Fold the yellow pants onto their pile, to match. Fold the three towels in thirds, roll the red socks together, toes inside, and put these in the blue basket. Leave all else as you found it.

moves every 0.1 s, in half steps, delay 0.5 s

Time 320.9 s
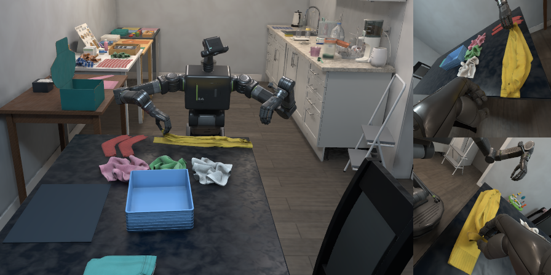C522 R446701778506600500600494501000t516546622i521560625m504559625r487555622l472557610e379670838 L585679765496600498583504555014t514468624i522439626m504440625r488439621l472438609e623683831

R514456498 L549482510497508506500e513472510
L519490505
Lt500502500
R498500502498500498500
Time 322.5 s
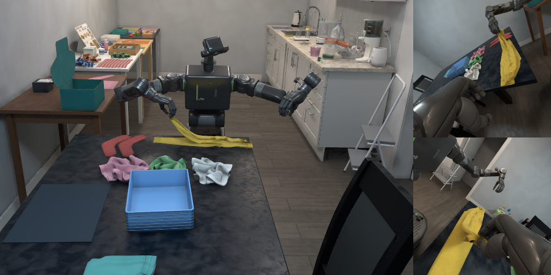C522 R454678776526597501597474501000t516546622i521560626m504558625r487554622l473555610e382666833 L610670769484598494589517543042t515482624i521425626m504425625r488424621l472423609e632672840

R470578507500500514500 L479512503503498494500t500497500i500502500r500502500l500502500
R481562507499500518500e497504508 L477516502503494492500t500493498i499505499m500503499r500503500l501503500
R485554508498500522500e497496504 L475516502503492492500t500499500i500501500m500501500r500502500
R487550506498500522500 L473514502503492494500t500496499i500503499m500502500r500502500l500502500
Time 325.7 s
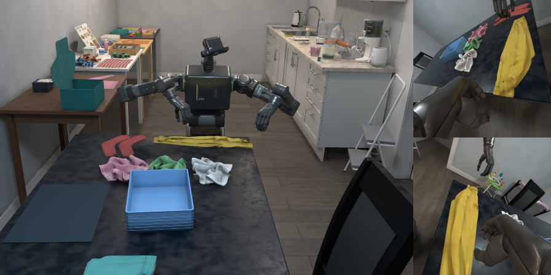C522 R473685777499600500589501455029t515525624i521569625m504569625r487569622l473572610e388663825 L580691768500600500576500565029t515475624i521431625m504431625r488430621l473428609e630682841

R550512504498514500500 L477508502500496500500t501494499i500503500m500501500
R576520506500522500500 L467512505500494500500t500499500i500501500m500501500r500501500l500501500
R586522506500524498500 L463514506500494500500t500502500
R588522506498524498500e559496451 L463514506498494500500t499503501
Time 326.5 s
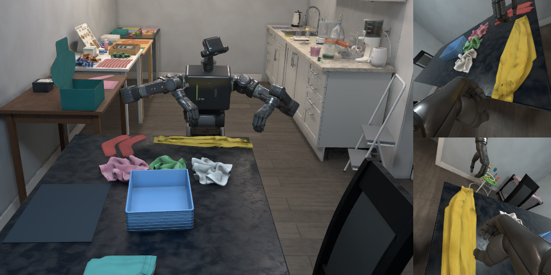C522 R485688777500600500583501445029t515525624i521569625m504569625r487569622l473572610e394662819 L575693769500600501574500567025t515472624i521433625m504431625r488431621l473429609e629683840

R566536507500528500500 L461524504500496500500t500501500i500499500
R558542507498530500500 L461530504i500500499
R554544507498530500500 L461534506500498500500
R542534505498524500500 L469524505
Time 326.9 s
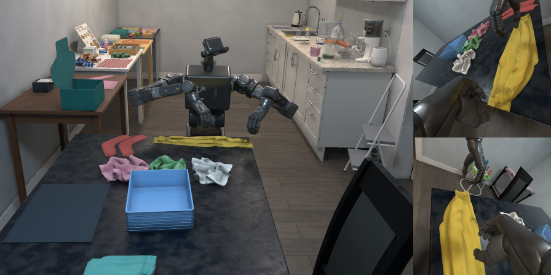C522 R503693778500600500573500432029t515525624i521569625m504569625r487569622l473572610e407662809 L568696769500600500572500570027t515474624i521433625m504432625r488431621l472429609e627685838

R520516503 L483512503
R504504503500504500500
hold
hold
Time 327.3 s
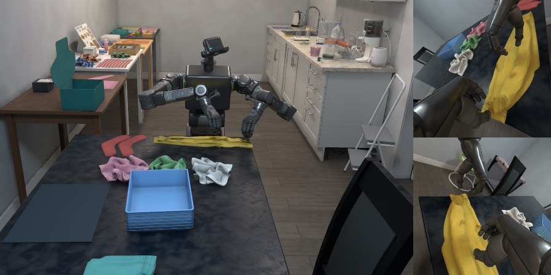C522 R516700779500600500558500419029t515525624i521569625m504569625r487569622l473572610e422665802 L560701770500600500570500572028t515474624i521432625m504432625r488431621l472429609e624688836

R498516500500504500500 L496516499
R496536497500506500500e500516502 L494534499
R496544499502506500500e497520504 L494540501
R496532499 L498528502
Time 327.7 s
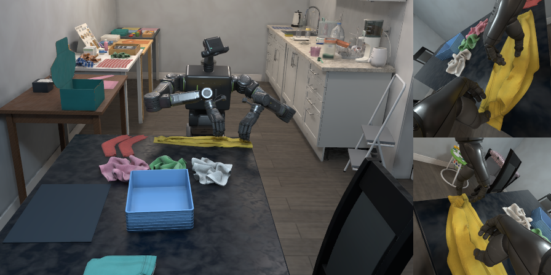C522 R521704779500600499551500414029t515525624i521569625m504569625r487569622l473572610e429667800 L557704770500600500570500572028t515474624i521432625m504432625r488431621l472429609e623691836

R498516502 L498514502
hold
hold
hold
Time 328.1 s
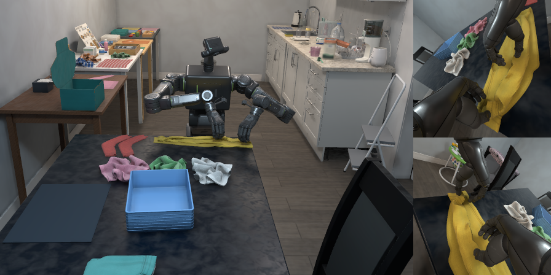C522 R520709779500600500549500413029t515525624i521569625m504569625r487569622l473572610e429669800 L556709770500600500570500572028t515474624i521432625m504432625r488431621l472429609e623692837

hold
hold
L498496502
hold
hold
Rt501500500 L498498502
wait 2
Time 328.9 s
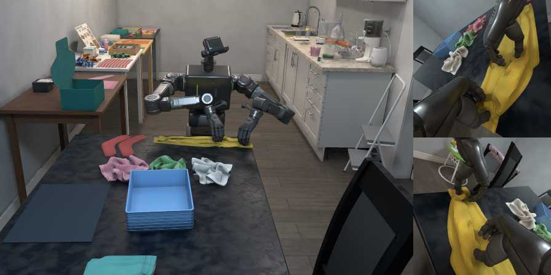C522 R520712779500600501548501412029t515525624i521569625m504569625r487569622l473572610e429671800 L556712770500600500570500572028t515474624i521432625m504432625r488431621l472429609e623693838

hold
L498498502
L498500502
R498500502
Rt499500500
L498500502
R500500502t499501500i500498500m500498500r500498500l500499500 Lt500499500m500501500r500501500l500502500
Rt500505499r500494500l500494500 Lt500497500r500505500l500505500
Rt501511498i500495499m500497499 L500500502t501489497i500504499m500502499
R498500500t501515496i500493498m500496498r500495500l500494500 Lt502482495i500508498m500504499r500504500l500504500
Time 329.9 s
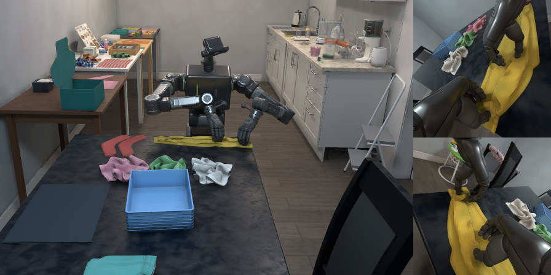C522 R520712779500600500548500412029t515525624i521569625m504569625r487569622l473572610e429671800 L556712770500600500570500572028t515474624i521432625m504432625r488431621l472429609e623694838

Rt501510498m500497499 Lt502484495i499509498m500504499r500502500
Rt500503500i500498500r500498500l500498500 Lt501491497i500505499r500502500
R498498502t500497501i500501501m500500501r500498500l500498500 L498498502t500499500m500502500r500502500l500502500
Rt500496502r500498500 L498500502t499503502i500499501r500502500l500502500
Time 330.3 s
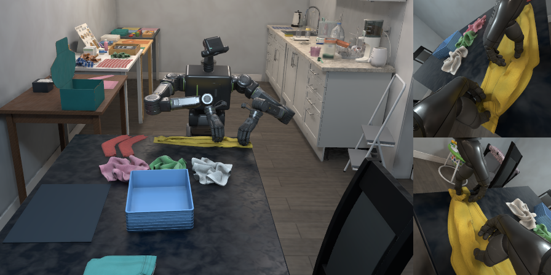C522 R520713779500600501548501412027t515526624i521568625m504567625r487567622l473570610e429671800 L556712770500600500570500572027t515474624i521432625m504432625r488433621l472431609e622694838

R498500502t500496501r500498500l500498500 Lt499505503m500500501r500502500l500502500
Rt500496501m500499500r500498500 Lt499506503i500498501r500502500l500502500
Rr500498500l500498500 L500500502r500503500l500502500
Lt500504501m500501500l500502500
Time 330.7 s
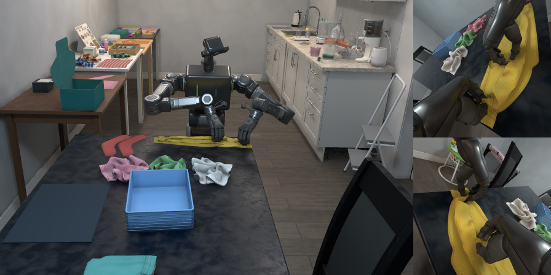C522 R520713779500600501548501412011t516537622i521562624m504564624r487562622l473564610e429671800 L556712770500600500570500572006t516458620i521440623m504436624r488437621l472435609e623694838

Rt499497501 Ll500502500
Ri500501500 Lt500504501
Rt499497501
Ri500501501r500501500l500501500 Lr500499500l500499500
Rr500504500l500505500 Lt500504501i500499501r500496500l500495500
Rt500500501i500501500r500501500l500501500 Lt500501500r500499500l500499500
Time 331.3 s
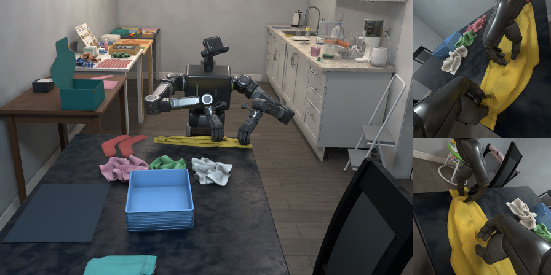C522 R520713779500600500548500412014t516534623i521563625m504563625r487559622l472561610e429671800 L556713770500600500570500572012t515464623i521438625m504437625r488441621l472439609e623694838

Rt500505499i500498499m500499500r500499500 Lt500496499i500501500m500501500r500501500
Rt501509498i500496499m500497500l500497500 Lt500494499i500503499m500502500
Lt500494499i500503499
Rt501513496i499493498m500496499r500499500 Lt501489497i500506498m500503499r500501500l500501500
Rt501512496i499493498m500496499r500498500l500498500 Lt501487495i499508497m500504498r500502500l500502500
R500500502t501511496i499493498m500496499 Lt501487495m500504498
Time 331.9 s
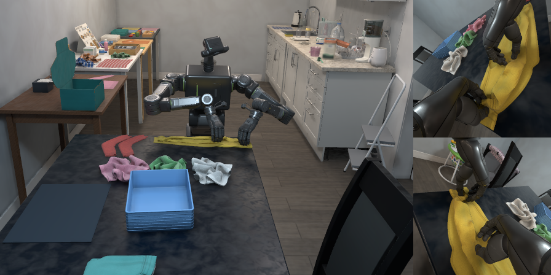C522 R520713779500600501548501412015t515534624i521564625m504563625r487561622l472563610e429671800 L556713770500600500570500572014t516465623i521437625m504437625r488439621l472437609e623694838

Rr500498500 Lm500503499
Ri500493498m500497499r500498500l500498500 L498500502
Rt501506497i500494498
Rt501505499i500495499 Li500507498m500503499
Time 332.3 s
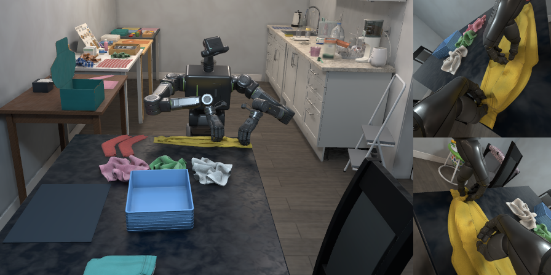C522 R520713779500600501548501412001t516544621i521559624m504560624r487559622l472561610e429671800 L556713770500600500570500572004t516458622i521440624m504439624r488441621l472439609e623694838

R498500502t500503499m500499500r500499500 Lr500501500
Rt500502499i500496499
Rt500501500r500499500l500499500 Ll501501500
Rt500499501i500497500m500500501
Ri500497499
Rt500506498i500494498m500499500r500499500l500499500 Lt501489496i500508498
Rt501510496i500492497m500497499l500498500
Rt501512495i500491497r500499500
Rm500497499 Lt501488495m500503499r500501500l500501500
hold
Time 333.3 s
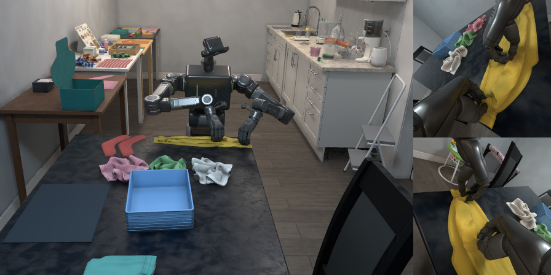C522 R520713779500600500548500412000t516544622i521558625m504556624r487555622l472557610e429672800 L556713770500600500570500572002t516457622i520440624m504442624r488443622l473442609e623694838

Ri499490497m501497499r500499500
Rt501512495
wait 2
R498488500m500497499 L500490500
R498478500 L502480498i500509497
R500472500498500500500l500499500 L503474496
R500468498i499489496r500499500 L503472496
R498456486 L504472490
R499444469 L507470483r500501500
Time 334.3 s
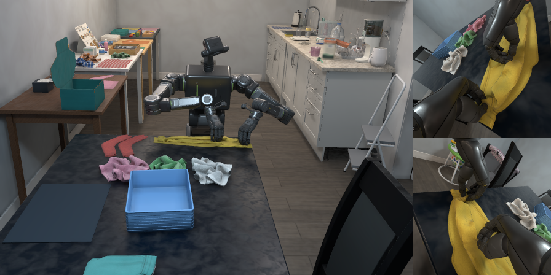C522 R520713779500600500548500412000t516545622i521558625m505555624r488553622l472555610e429672800 L556713770500600500570500572001t516457622i521441625m504442624r488444622l473443609e623694838

R499438459 L509468479
R498442461 L507470481
R498460475 L504478488
L501490496
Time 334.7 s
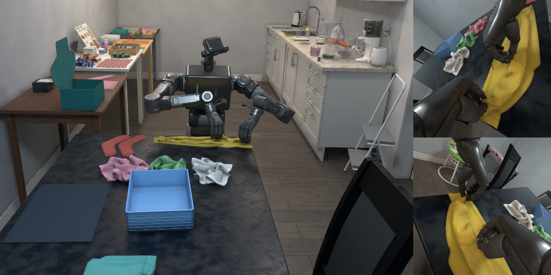C522 R520708778500600500548500412000t516545622i521558625m505554624r487552622l472554610e429669800 L557709769500600500570500572000t516456622i521441625m504443623r488444622l473443609e623692837

hold
hold
hold
hold
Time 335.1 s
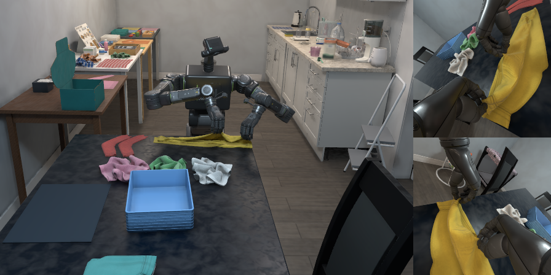C522 R520697770500600500548500412000t516545622i520558625m505554624r488552622l472554610e430663799 L559703764500600500570500572000t516456622i521441625m504443623r488445622l473443609e621690834

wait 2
R499476480 L502486488500496500500
R501454458500500498500e509472497 L506476473498494500500
R501438445 L510468463498492500500
R500444447 L510472465500492500500
R500450451 L507476467500494500500
R499458453498500500500 L503482468500496500500
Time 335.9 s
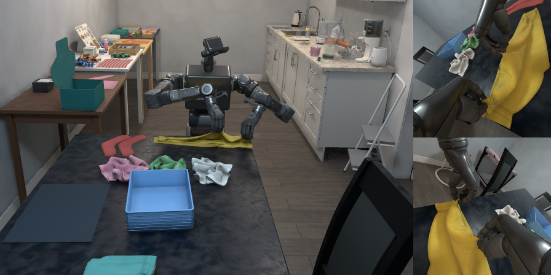C522 R520696770500600500548500412000t516546622i520558625m504554624r488552622l472554610e430663799 L559703764500600500570500572000t516456622i521441625m504443623r488445622l473443609e621690833

R499464455 L503484470498496500500
R499468459 L503484472498494500500
R498478475 L501488482
L499494494
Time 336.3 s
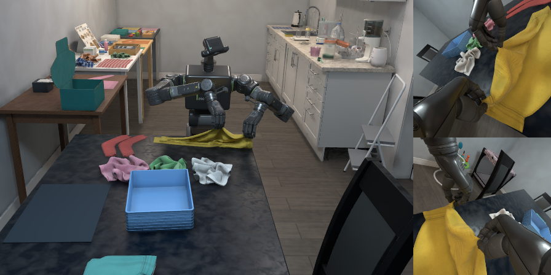C522 R521686760500600500548500412000t516546622i520558625m504554624r488552622l472554610e433657798 L561698758500600500566500575000t516456622i521441625m504443623r488445622l473443609e619687829

hold
hold
hold
hold
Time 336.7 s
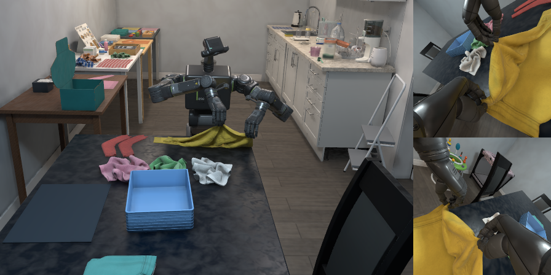C522 R521679751500600500548500412000t516546622i520558625m504554624r488552622l472554610e437653798 L562695751500600499563501577000t516456622i521441625m504443623r488445622l473443609e616685825

hold
hold
hold
hold
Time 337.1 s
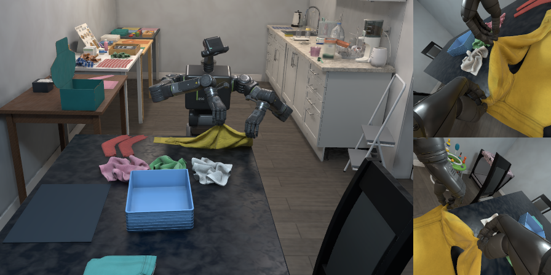C522 R521678750500600500548499412000t516546622i520558625m504554624r488552622l472554610e438652798 L562695750500600499563501578000t516456622i521441625m504443623r488445622l473443609e616685824

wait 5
R498506526490502498500 L499500516492498501500
R498516550482504497500 L501504531483496503500
R497522566476504498500 L504506539479496507500
R500522565476506498500e475510504 L504506539477496506500
R498530562474506498500 L502512537477496506500
R498538561474506496500 L502518537474496508500
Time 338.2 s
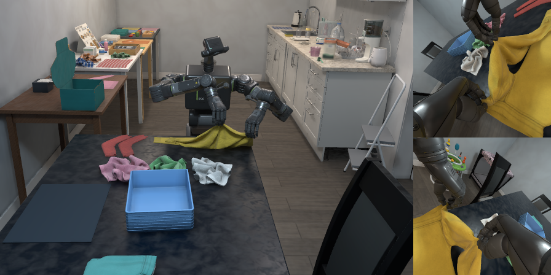C522 R521678750500600499548499412000t516546622i520558625m504554624r488552622l472554610e437653798 L562695750500600499563501578000t516456622i521441625m504443623r488445622l473443609e616685824

R496544560474504496500 L502520537474496508500m500502500
R498544561474504496500 L502520537474496508500
R497548558472504497500 L500522536474496508500
R499550557474504496500 L500526535474496510500m501503499
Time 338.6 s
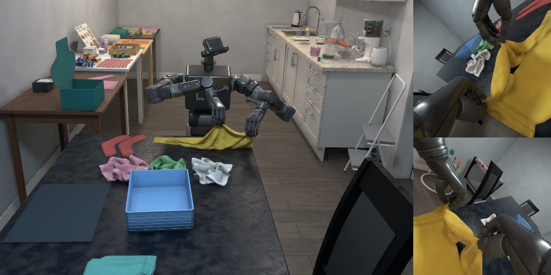C522 R521683761502598483545484412000t516546622i520558625m504554624r488552622l472554610e432655799 L563696757496599483560515578000t516456622i522440625m504443623r488445622l473443609e622689834

R499552555474504496500e523538498 L500526535474494510500t502489496l500501500
R499554555472506496500e531538497 L499528534474496508500
R498552552472506496500 L499528534474496508500
R498550548475504494500 L499528530476496508500t501489495i499510497
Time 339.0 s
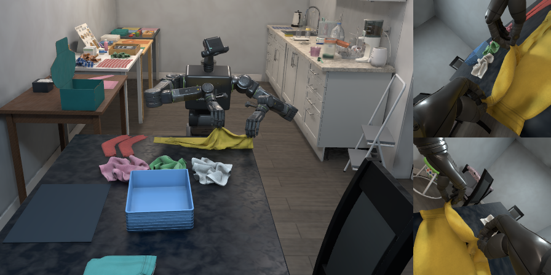C522 R521692772504593464541466416000t516546622i520558625m504554624r488552622l472554610e430661799 L564700763492594466556533576000t516456621i522440625m504443624r488445622l473443609e629693849

R499550546476504496500 L499530530478496511500r500501500
R497546542478504496500 L499528528478496509500
R499530530484502497500e523542508 L501520518
hold
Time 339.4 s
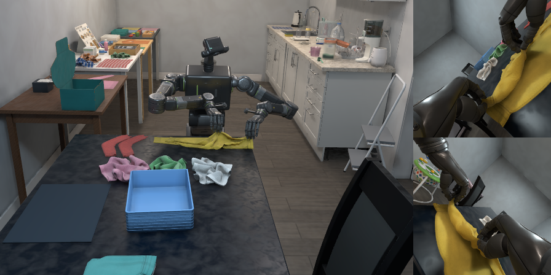C522 R521702783505585447537449422000t516546622i520558625m504554624r488552622l472554610e434669799 L564706769487585449552549570000t516455622i522440625m505443624r488445622l473443609e633695865

hold
L498500502500500500500
hold
hold
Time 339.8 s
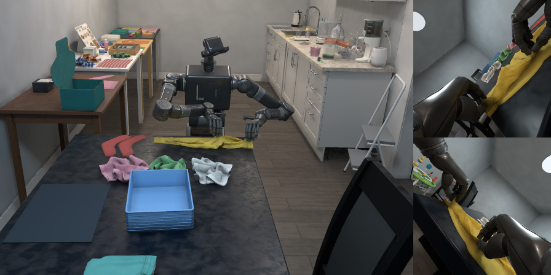C522 R521712791507575434533436430000t516546622i520558625m504554624r488552622l472554610e441679800 L564711774484575436546563563000t515455621i521440625m505443624r488446622l473444609e631703879

hold
R498496502e497508504 L500496502
R497496504t501508497i500491497m500499499r500502500l500501500e495516505 L499494504t501491497m500503499
R497494504t500498500i500497499m500503500r500505500l500505500e493520507 L499494504498500500500t501495499i499507498m500502500r500498500l500499500
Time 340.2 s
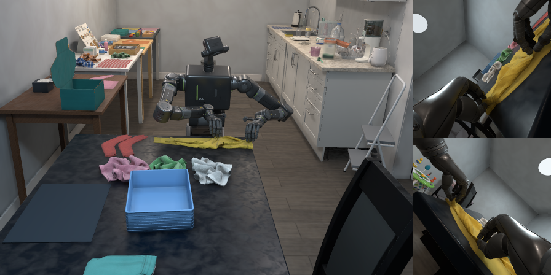C522 R521712791507574433533435431000t516546622i520558625m504554624r488552622l472554610e442682800 L564712774484575436546563562000t515455621i521440625m505443624r488446622l473444609e630704881

R497494504t500490502i501500500m500505501r500507500l499507500e495518507 L499494504t500505501i499502499m500498500r500495500l500495500
R497494504t499485502i500505500m500509501r500508500l500507500e495518507 L499494504t500513503i500498500m500494501r500491500l500493500
R497496506t500488502i500503500m500504501r500505500e495518507 Lt500511502i500499500m500497500r500495500l500495500
R497494504t500490501i500507500m500507500r500508500l500507500e497518508 L499496506t500515502i500494501m500493501r500492500l500492500
R499494506l501507500e497520508 L499494508t500508500i500495500
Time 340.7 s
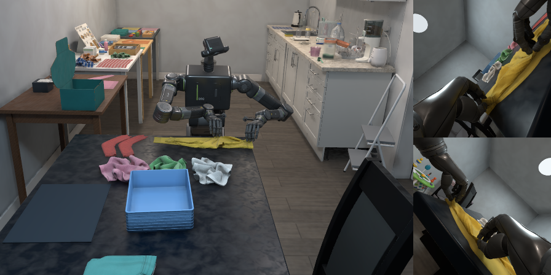C522 R521712792507574433533435431000t516546622i521558625m504554624r488552622l472554610e441683801 L564712775484575436546564562000t515455622i521440625m505443624r488446622l473444609e630704882

R497490516e500528510 L503490517t500505500
R496488526e504536515 L508486528
R495486532e507540517 L509484534
R495482530502500500500i500501500e505536517 L507482534t500498500i500502500m500502500r500502500l500502500
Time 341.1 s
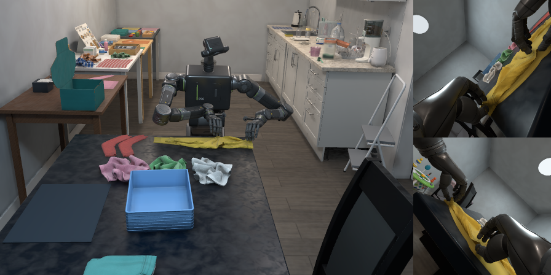C522 R521711792507574433533435431013t515533624i521561625m504561625r488560622l472562610e440687802 L564711775484574435546564562011t515465624i521439625m504439625r488439622l473438609e630704882

R489476506512496502500e485510508 L500478524509506497500t500494499m500502499r500506500l500506500
R483468481523490506500t500499500m500501500r500501500l500501500 L494472513519514497500t500497500m500503500r500502500l500502500
R477462464527486508500 L489468506525518496500t500497500m500501500r500501500l500501500
R477462464529486509500i500501500 L485470504527518496500t500494498i500503499m500502499r500501500l500501500
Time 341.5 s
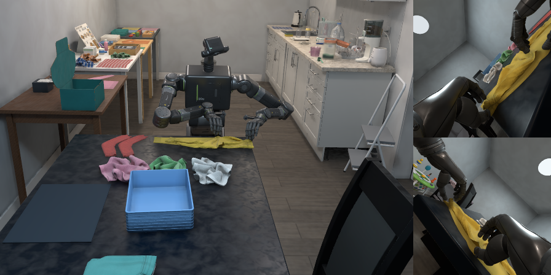C522 R520710794507574433533435431022t515528624i521565625m504566625r487566622l473568610e440692804 L565710778484574435546564562023t515472624i521434625m504434626r488434622l473432609e631702885

R479464468525488506500 L487472506525516496500t500501500i500501500m500501500
R480468470523488506500 L493474505521514495500t500495498i500503499m500502499
R480470470523488506500t500499500m500501500l500501500 L495474505521512497500t500500501i500502500m500503500r500502500l500502500
R481466469525488506500 L491472505523514498500t500498500i500501500m499500500
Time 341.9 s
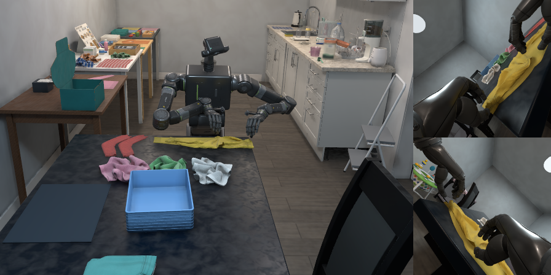C522 R519706796507579440536442427023t515528624i521566625m504566625r487567622l473568610e437695806 L566706783482578440549560563018t515469624i521436625m504436625r488438622l473436609e637691886

R468470471525486506500 L478478509521518497500t500504502i500499501m500500501
R443484477519486505500e423472524 L462490510515518496500t500502501r500501500l500501500
R418498483515484505500i500501500r500501500e400480543 L450500510509516497500t500496499i500502500m500502500r500502500l500501500
R409502485512484504500e396484556 L444504509507514497500t500498500i500501500l500501500
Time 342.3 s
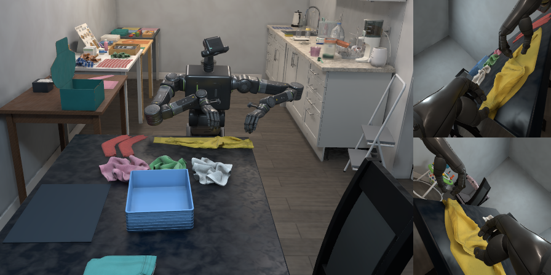C522 R515699790507589456546458422025t515527624i521567625m504567625r487567622l473569610e427688805 L563701785478588457558547566014t515467623i521438625m504438625r488438622l472437609e643666877

R411504488512484504500 L444506509505512497500m500501500l500502500
R413502486512484504500 L446504509504512499500t500495499i500503499m500502499r500501500
R413504486511484506500t500499500m500501500l500501500 L448506510504512499500t500498500i500504500m500503500r500501500
R411502484512484504500 L450506508505512497500t500496499i500502500m500501500r500501500
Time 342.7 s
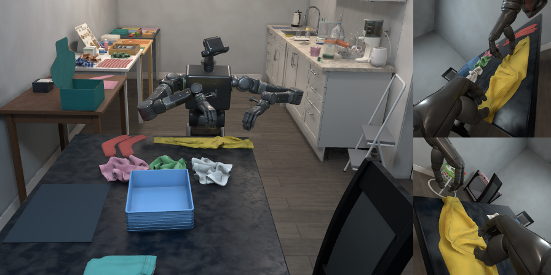C522 R508695784506596472555473421026t515526624i521567625m504567625r487567622l473570610e417681807 L560698786476593471566537565014t515467624i521438625m504439626r488440622l472438609e641676870

R413504484512484504500 L450506508505512497500t500502501i500499501r500502500l500501500
R411504484513484504500 L448506508506512499500t500501500i499500500m500501500r500501500
R413504484511484506500r500501500 L446506507506512499500t500496499i500503499m500502499r500504500l500505500
R413504484511484506500 L448506508505512497500t500497500i500505500m500504500r500504500
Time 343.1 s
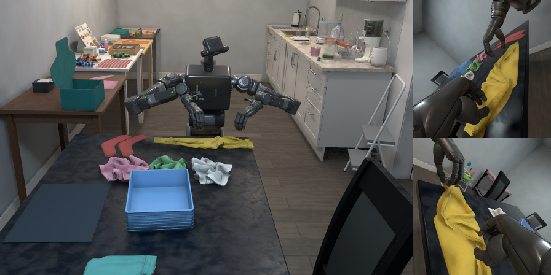C522 R490696781506598480565482426026t515526624i521568625m504567625r487568622l473570610e397678819 L549699788476594477573533560009t515464624i521440625m504440625r488442622l472440609e636687860

R413504486511482506500 L448508510505512497500m500504500r500505500l500505500
R413504486513482504500 L450508510504512499500t500499501i500503500m500504500
R431502489510486504500 L458506507504510499500t500497501i500504500m500504500
R462500494 L477500504502506498500t500499500i500501500m499500500
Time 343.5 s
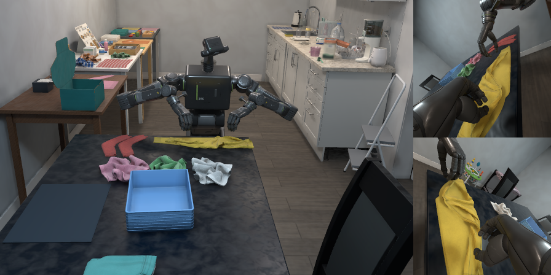C522 R473697778504599489573490433028t515526624i521568625m504568625r487568622l473571610e385674831 L539701789475595483578530555006t515463624i521442625m504442625r488443622l472441609e629694850

R490498500502498502500 Lt501493497i500506498m500502499
Lt501485494i499510496m500504498
Lt502483493i499511496m501505498
Lt501493498i499506498m500502500
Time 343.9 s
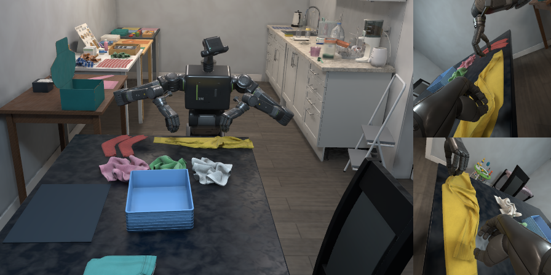C522 R455698775502600498581498441028t515526624i521568625m504568625r487569622l473571610e379672839 L528703791476596489583527549000t515460624i521446625m504446625r488448622l472446609e622698841

Lt501499500i500504499m500500501
R502498502 L502500502i500503499
R504498503 L504500501
Lt500497499
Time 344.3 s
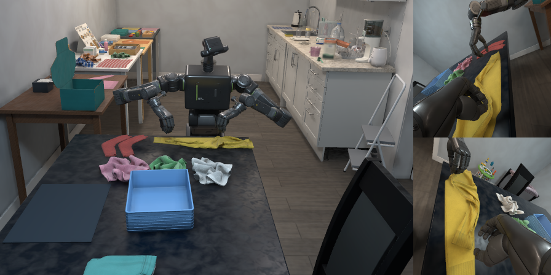C522 R450698774501600500583500444028t515526624i521568625m504568625r487569622l473571610e378671841 L525703791476597490584525547000t515457623i521448625m504449624r488449622l472447609e619699838

hold
hold
R506504503500494500500 L498500500503494496500t500498499
R512512504500488500500r500499500 L496502499506490491500t500500499i500501500m500498500r500498500l500498500
R513516506500484500500 L494504497508486487500t500507500i500492501m500492500r500492500l500494500
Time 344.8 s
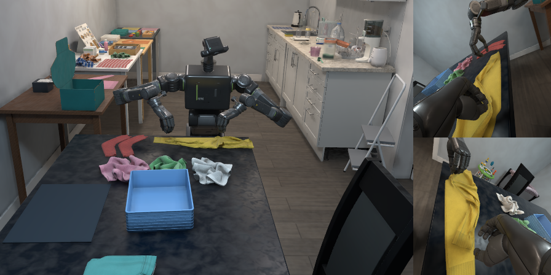C522 R450698774500600500583500444028t515526624i521568625m504568625r487569622l473571610e379672840 L525704791476597490584525547000t515458624i521448626m504450625r488449622l472447609e619699838

R513516506498484500500l500499500 L494504497508486487500t500504500i500497500m500496500r500496500l500496500
R513514506498486500500t500504500i500498500m500499500 L494504497506484487500t500508500i500492499m500492500r500492500l499492500
R513514506500486500500t500501500i500499500r500499500e503502492 L494504497506484487500t501503500i500498499m500498500r500498500l501497500
R513514506500484500500t500504500i500498500 L494506497506486487500t501507500i500493499m500492500r500493500l500493500
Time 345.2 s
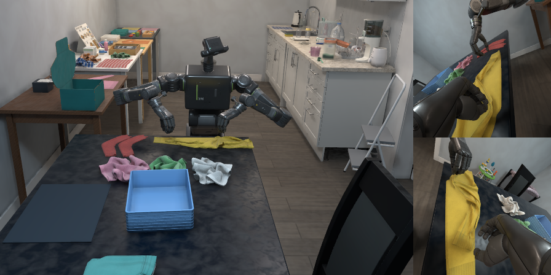C522 R451699774500600500584500446028t515526624i521568625m504568625r487569622l473571610e379672840 L525704791478597491584523550000t515458624i521448626m504450625r488449622l472447609e619699838

R511514506500484500500t500499500m500499500r500499500l500499500 L495506495508486487500t500503501i500497500m500497500r500497500l501497500
R513516508500484500500t500503500 L495504495506486487500t500508500i500492500m500492500r500492500l500492500
R511516508500486502500t500499500 L494504497506486489500t500506500m500494500r500494500l500493500
R509518506 L496510497503490492500t500505500
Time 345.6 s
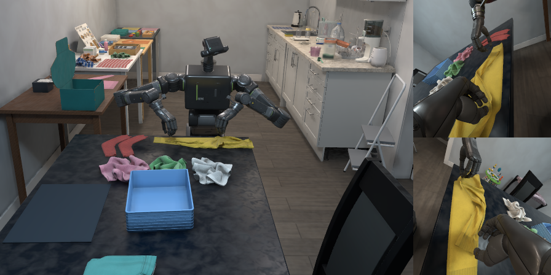C522 R454703775500600500589499455026t515527624i521567625m504568625r487568622l473570610e380674839 L525705790488599494580513559007t514464624i521442625m504442625r488442622l472440609e615698832

R506520503 L500518500503492496500
R504524501 L502524500500494500500r500499500
R502522502 L500522502500496500500
R502514502 L500514502500498500500
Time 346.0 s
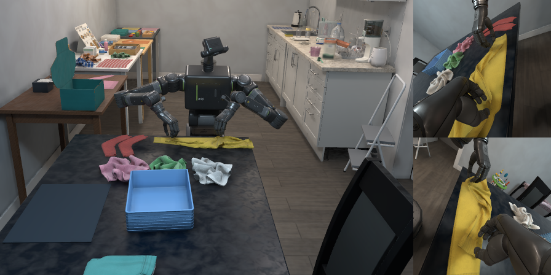C522 R456706776500600500594500465023t515529624i521566625m504567625r487567622l473569610e381675837 L524707789497600499574503567020t515471624i521436625m504436625r488435622l472433609e610697826

hold
hold
hold
Rm499499500
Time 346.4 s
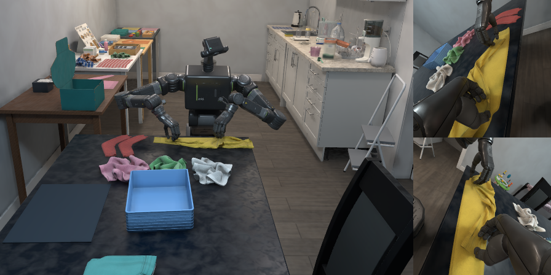C522 R457711776500600500594500467024t515528624i521566625m504567625r487567622l473569610e381676837 L523711789499600500570500571027t515474624i521433625m504432625r488432622l472430609e608698825

hold
R500500500 L502500502
Rm500500501 L502502502
R502500502
R502500502 L500500500
Rt500502500i500499500m500499500r500495500l500495500 L500500500t500498500r500505500l500505500
Rt501508498i500496499m500497499r500493500l500493500 Lt501493499i500503500m500501500r500506500l500506500
